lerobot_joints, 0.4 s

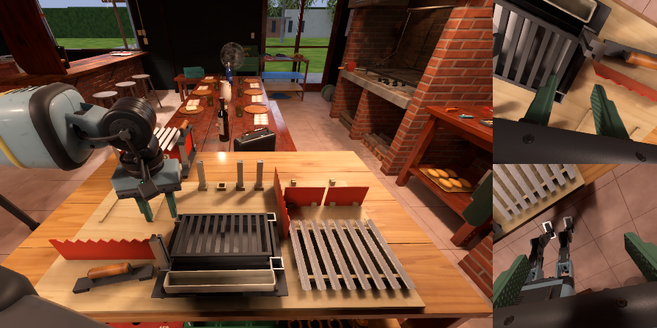R joints -12 137 43 113 -46 83 -133, 349 -254 334, 0 0 -100, 0 -100 0, 110. L joints 129 64 -111 126 -76 88 89, 343 291 187, 0 0 -100, -50 86 0, 40. Torso joints 512. Base. Head 17 34. Camera 103 25 525, 79 24 -56, 29 -96 0
{"right_j1.pos": -12.4, "right_j2.pos": 137.3, "right_j3.pos": 42.8, "right_j4.pos": 113.0, "right_j5.pos": -45.8, "right_j6.pos": 83.2, "right_j7.pos": -133.2, "right_grip.pos": 100, "left_j1.pos": 129.1, "left_j2.pos": 64.2, "left_j3.pos": -111.4, "left_j4.pos": 126.1, "left_j5.pos": -76.0, "left_j6.pos": 87.8, "left_j7.pos": 89.5, "left_grip.pos": 36, "t1.pos": 512.0, "forward.pos": 0.0, "left.pos": 0.0, "turn_left.pos": 0.0, "pan.pos": 16.9, "tilt.pos": 34.4}

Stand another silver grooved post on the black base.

{"right_j1.pos": -12.5, "right_j2.pos": 137.3, "right_j3.pos": 42.7, "right_j4.pos": 113.0, "right_j5.pos": -45.8, "right_j6.pos": 83.1, "right_j7.pos": -133.2, "right_grip.pos": 100, "left_j1.pos": 124.4, "left_j2.pos": 53.8, "left_j3.pos": -113.5, "left_j4.pos": 100.9, "left_j5.pos": -75.8, "left_j6.pos": 85.4, "left_j7.pos": 105.2, "left_grip.pos": 36, "t1.pos": 512.5, "forward.pos": 0.1, "left.pos": 0.0, "turn_left.pos": 0.0, "pan.pos": 16.9, "tilt.pos": 34.4}
